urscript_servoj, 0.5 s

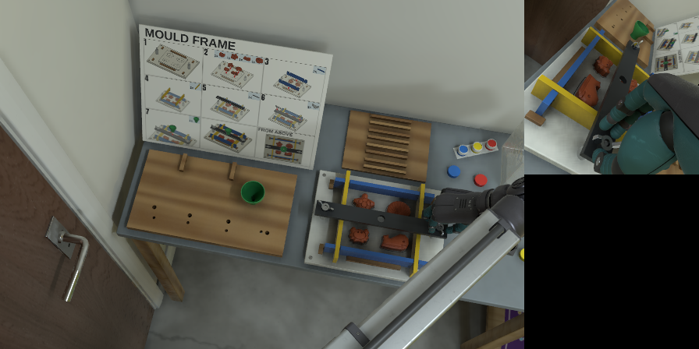R joints 39 84 310 31 -105 -123, 653 -385 69, 1 0 -100, 7 100 0, 20, tips 15 29 122, 24 65 123, 6 64 122, -8 31 78, -18 32 70. Torso joints 672. Base. Camera 165 -93 1318, 40 8 -92, 18 -98 -1
servoj([0.6839, 1.4617, 0.310, 0.5355, -1.8240, -2.1416])
rq_move(199)
set_thumb([0.015, 0.029, 0.122])
set_index([0.024, 0.065, 0.123])
set_middle([0.006, 0.064, 0.122])
set_ring([-0.008, 0.031, 0.078])
set_little([-0.018, 0.032, 0.070])
set_torso([0.672])
set_base([0.000, 0.000, 0.0000])

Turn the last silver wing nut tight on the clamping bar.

servoj([0.7167, 1.4452, 0.215, 0.6428, -1.2927, -1.4145])
rq_move(216)
set_thumb([0.015, 0.034, 0.121])
set_index([0.023, 0.060, 0.122])
set_middle([0.006, 0.063, 0.122])
set_ring([-0.008, 0.031, 0.077])
